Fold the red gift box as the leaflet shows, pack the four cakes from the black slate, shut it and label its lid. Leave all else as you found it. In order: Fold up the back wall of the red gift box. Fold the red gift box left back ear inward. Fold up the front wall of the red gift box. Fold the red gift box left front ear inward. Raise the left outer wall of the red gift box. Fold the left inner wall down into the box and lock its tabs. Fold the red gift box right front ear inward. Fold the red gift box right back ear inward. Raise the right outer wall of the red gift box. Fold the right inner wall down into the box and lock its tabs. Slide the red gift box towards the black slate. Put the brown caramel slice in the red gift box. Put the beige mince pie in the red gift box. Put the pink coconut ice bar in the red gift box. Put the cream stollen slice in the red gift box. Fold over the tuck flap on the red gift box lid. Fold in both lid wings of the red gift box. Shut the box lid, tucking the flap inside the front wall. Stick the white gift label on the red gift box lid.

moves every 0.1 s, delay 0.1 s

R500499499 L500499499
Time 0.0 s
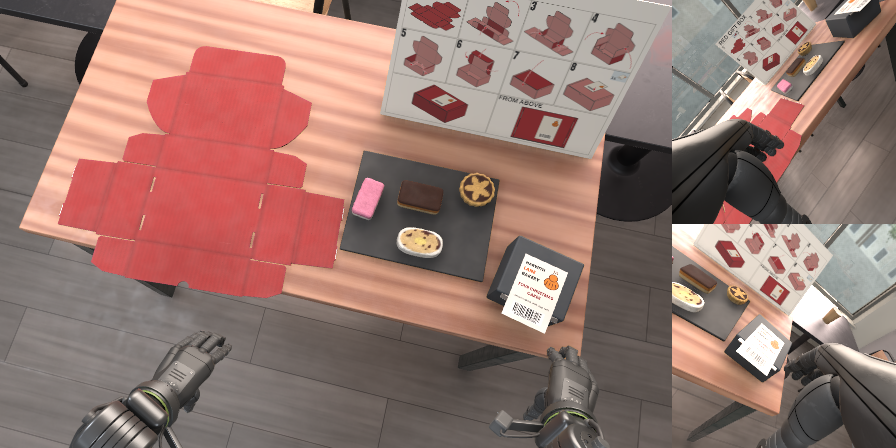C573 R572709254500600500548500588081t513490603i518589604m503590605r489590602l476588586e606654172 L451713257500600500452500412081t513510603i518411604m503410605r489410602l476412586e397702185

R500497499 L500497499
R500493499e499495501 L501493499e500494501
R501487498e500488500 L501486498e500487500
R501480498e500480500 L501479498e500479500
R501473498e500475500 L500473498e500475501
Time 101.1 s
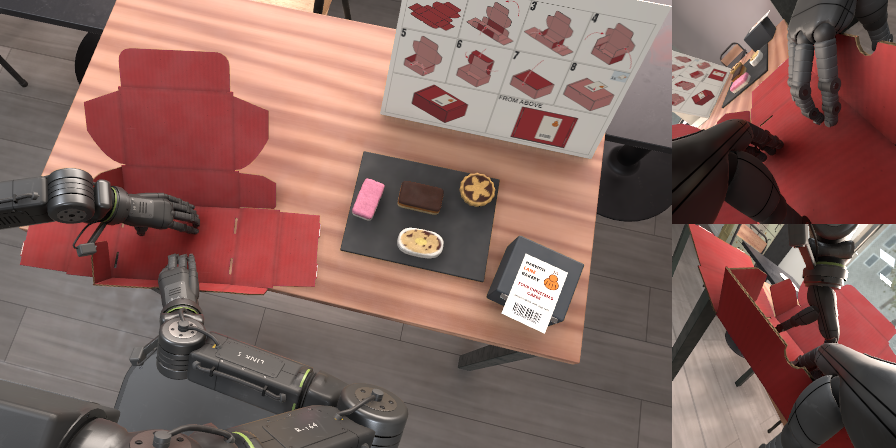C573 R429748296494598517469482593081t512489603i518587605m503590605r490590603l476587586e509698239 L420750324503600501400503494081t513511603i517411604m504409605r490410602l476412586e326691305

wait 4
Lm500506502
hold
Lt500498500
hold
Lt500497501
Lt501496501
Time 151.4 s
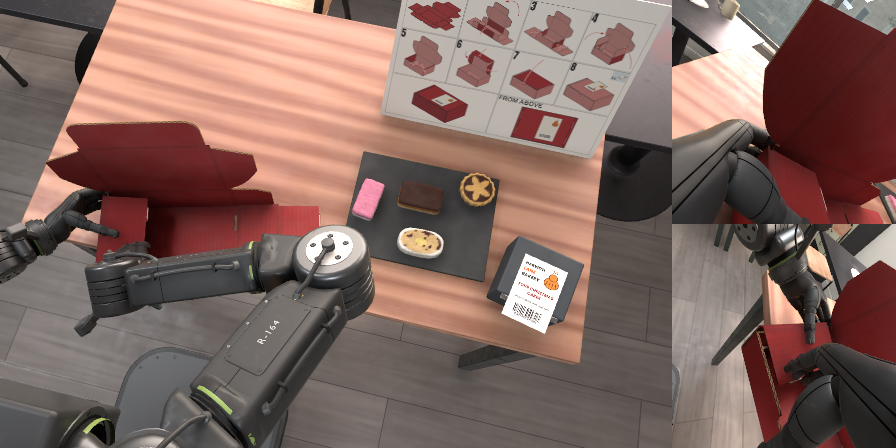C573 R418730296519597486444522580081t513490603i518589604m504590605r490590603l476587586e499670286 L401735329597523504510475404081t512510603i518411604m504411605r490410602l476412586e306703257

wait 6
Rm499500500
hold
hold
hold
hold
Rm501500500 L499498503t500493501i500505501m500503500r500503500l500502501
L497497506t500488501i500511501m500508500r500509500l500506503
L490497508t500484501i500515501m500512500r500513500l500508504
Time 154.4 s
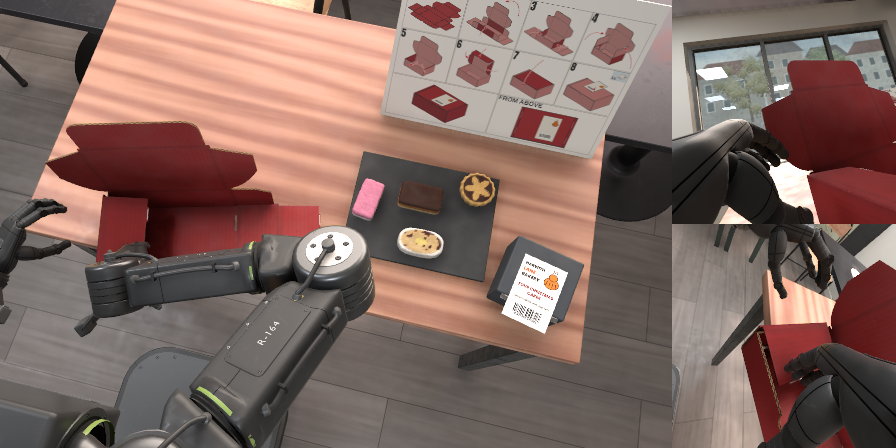C573 R418730296518597486444522580081t513490603i518590604m503590606r490590603l476587586e499670286 L383728318566561543482570431052t512493604i518428605m504428605r490427602l478431593e308699225

L525500492515534534500
L521501493511531531500
L516502494508526527500l500500499
Rm501501499 L512502495507522524500l500500499
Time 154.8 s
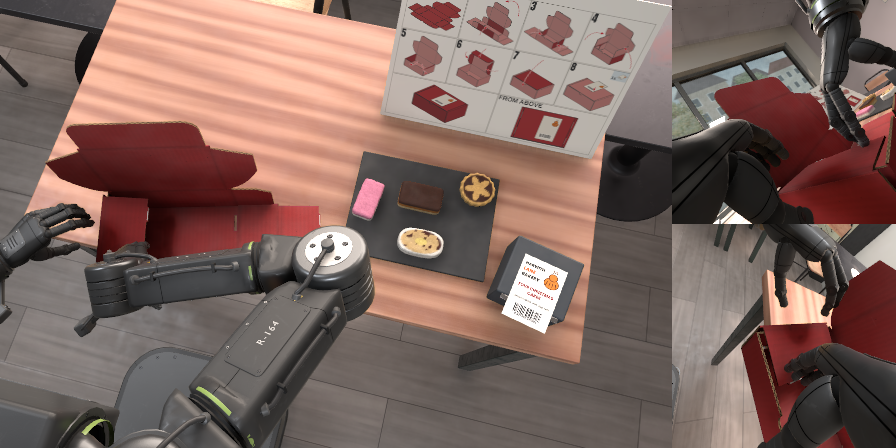C573 R418730296519597486444522580081t513490603i518590604m503589606r490590603l476587586e499670286 L391728315555576533436564459052t512493604i518428605m504428605r490427602l478429593e291686258

L511503495506520522500e494456581
L511504496506519522500l499495499e503462570
L512506496505519522500e512469563
Rm500501500 L513511497504517519500e517481551
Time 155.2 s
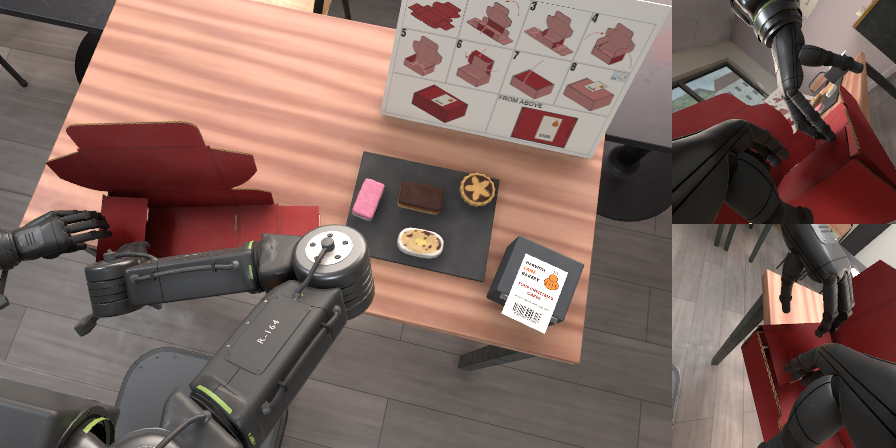C573 R418730296519597486444522580081t513490603i518590604m504590605r490590603l476587586e498670286 L396729314542586529415549481052t512493604i518428605m504428605r490427602l478429593e291674283

L515517498503512513500l499499499
L515523499501507508500l499500500
L513526499
L509521499
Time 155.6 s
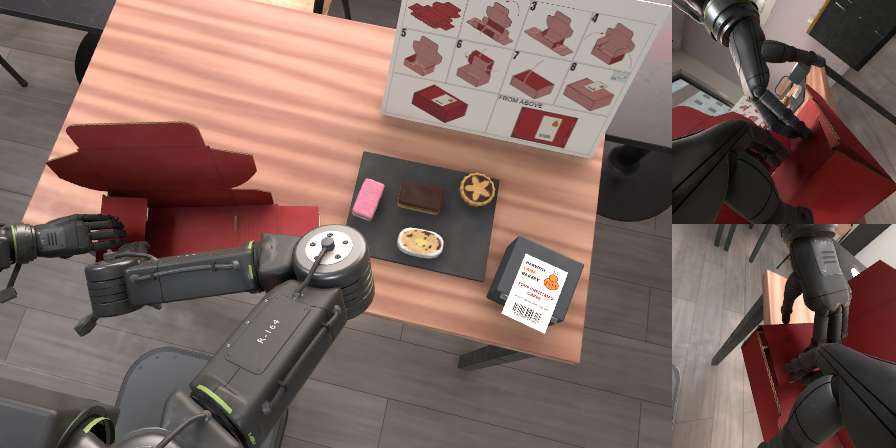C573 R418730296519597486444522580081t513490603i518590604m503590605r490590603l476587586e498670286 L400735313533590527407536494052t512493604i518428605m504428605r490427602l477427592e297675292

L505514499i500501500
L503506499500500500500
Rm500499500 Li501502500
hold
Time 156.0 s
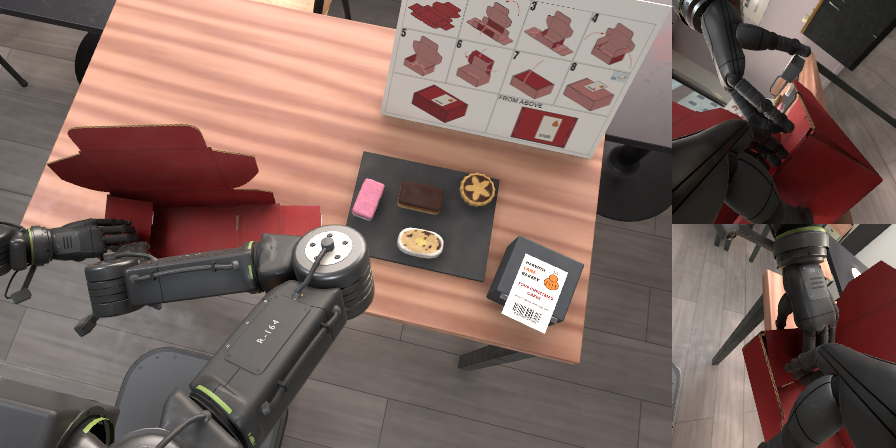C573 R418730296519597486444522580081t513490603i518590604m503590605r490590603l476587586e498670286 L402740313533591527407535495053t512493604i517427605m504428605r490427602l477426592e298678292

hold
hold
Li500502500
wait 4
Li501502501
hold
hold
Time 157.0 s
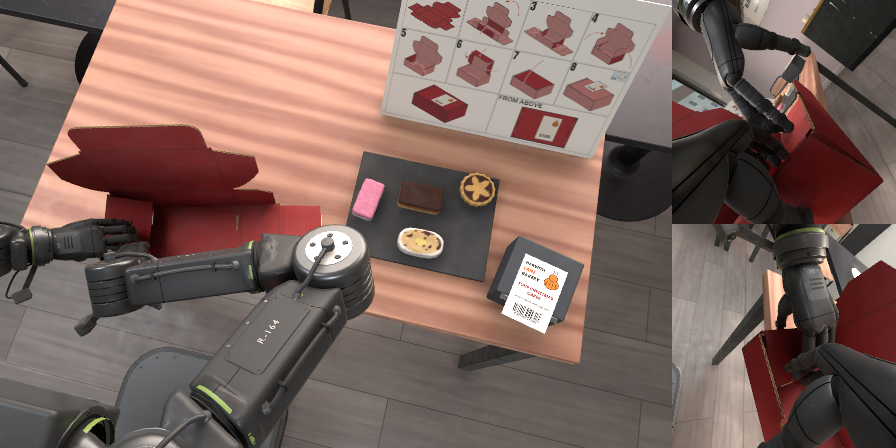C573 R418730296519597486444522580081t513490603i518590604m503589605r490590603l476587586e498670286 L402740313533590527407536495052t512493604i518428605m504428605r490427602l477427592e298678292

hold
Li500501500
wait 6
Li500501499
hold
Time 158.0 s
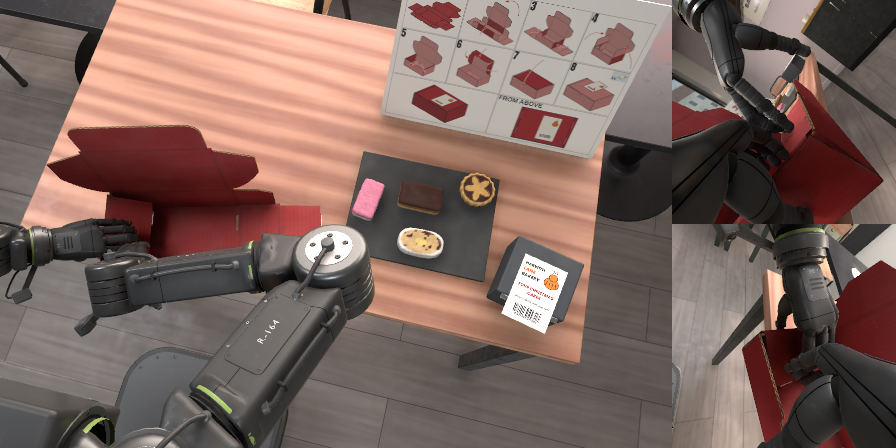C573 R418730296519597486444522580081t513490603i518590604m503589605r490590603l476587586e498670286 L402740313533590527407536495052t512493604i518429606m504428605r490427602l477427592e298678292

hold
Li500501500
hold
hold
hold
Li500501501
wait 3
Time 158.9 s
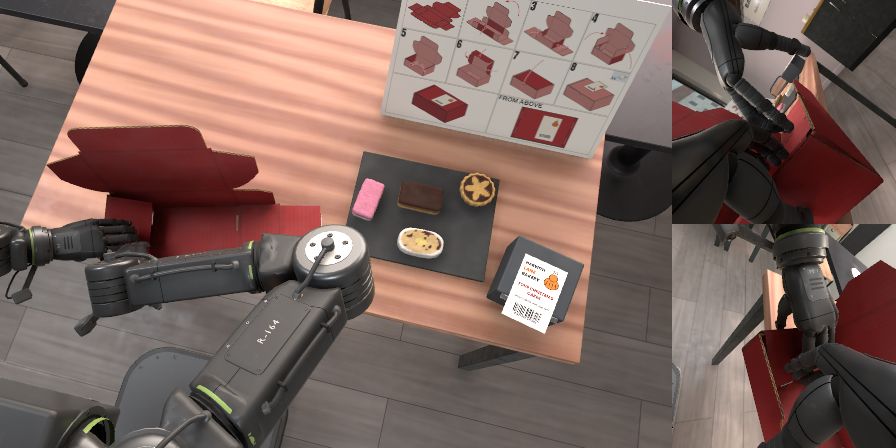C573 R418730296519597486444522580081t513490603i518590604m503589605r490590603l476587586e498670286 L402740313533590527407536495052t512493604i517428606m504428605r490427602l477427592e298678292

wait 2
Li501501500
hold
R502499499 L500501499500500501500t500498500i500499500m500502500r500503500l500501500
R509492500501498501500e510484500 L501502499501500506500t500495500m500505500r500505500l500503500
R519485501501494502500e521470496 L502503498502500511500r500505500l500503500
R526483505502486506500e536467483 L501504497503501515500t500495500i500499500m500502500r500505500l500503499
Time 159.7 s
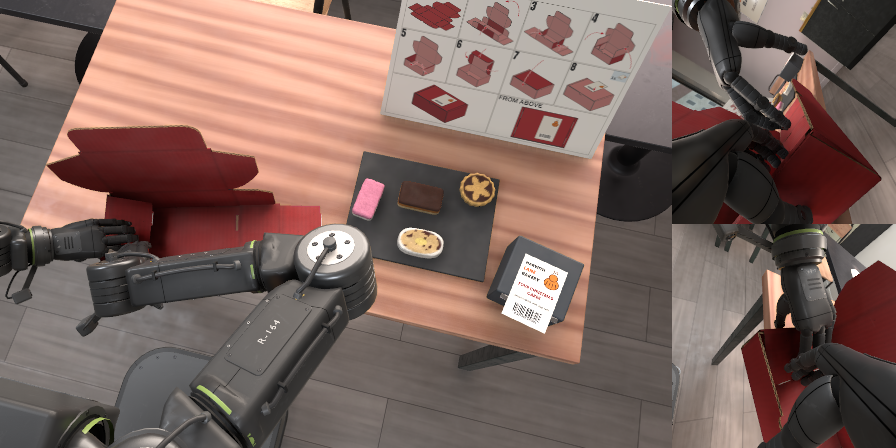C573 R420728296518597487442521578081t513490603i518590604m503589605r490590603l476587586e501666285 L402740313529592528405531495049t512490604i517427606m504430605r490431602l477429592e299677294

R529487511502477509500e544471471 L500504497503501515500t500494500i500503500r500502500l500503499
R528492516503470512500e543473466 L499504497503502515500t501493500m500501500
R527495519504465514500e535469470 L498504497503501514500i500505500m500503500r500501500
R525497521504465515500e526463479 L498504498503501513500t500495500i500505500m500504500r500502500l500502500
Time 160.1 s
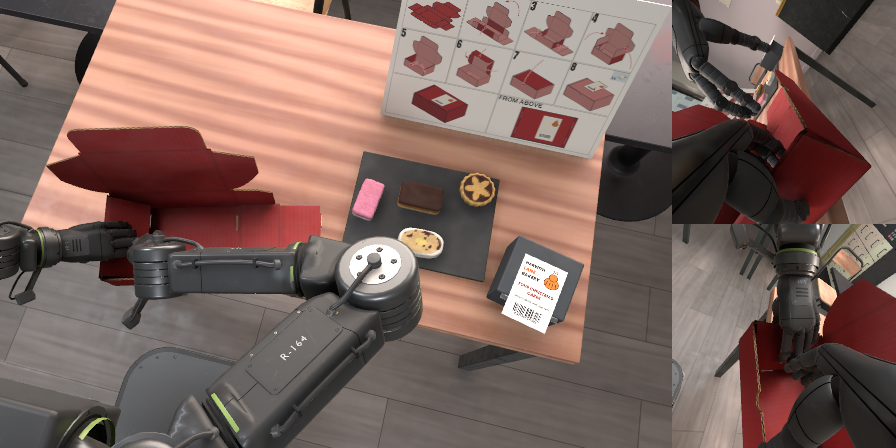C573 R429725300510599494419512557081t513490603i518590604m503589605r490590603l476587586e514657276 L401741313513594531401515497043t513485605i517428605m503431605r490434602l477432591e303676299

R524497522505466515500 L497505498504501512500t500495499i500506500m500505500r500503500
R521497525505470514500e507470496 L497505499503502509500t500495499m500505500r500503500l500503500
R518496530505473513500 L496504498502503506500t500495499i500505500m500505500r500503500l500503500
R512496533505477511500 L496504498501503503500i500505499r500503500l500504500
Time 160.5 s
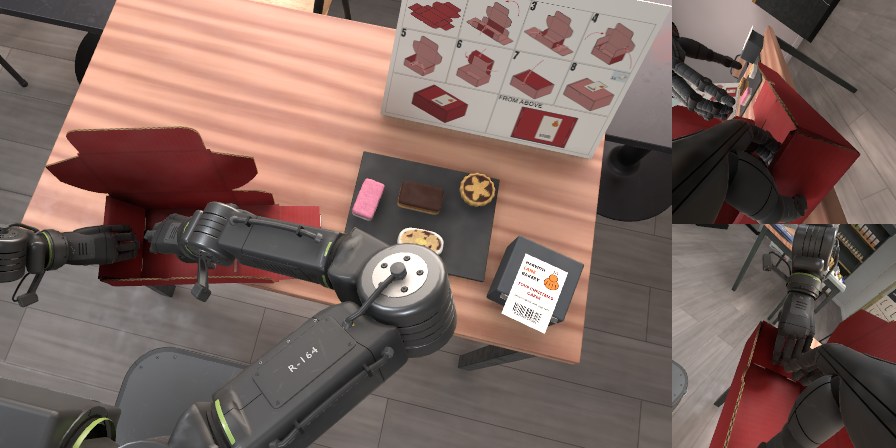C573 R437725308496600499403496524081t513490603i518590604m503589605r490590603l476587586e518647273 L400743313504594534400504499034t513481604i517433605m503436605r490437602l477435591e305676302

R505495534504481510500 L496503499500503501500t500496499m500504499r500503500
R499495532502486507500 L496503499500503500500t500494499i500505499m500504499r500503500l500503500
R494495531501492504500 L496503499500504500500t500493499
R493496524501496502500 L496504499500504500500t500492499i500505500m500503500
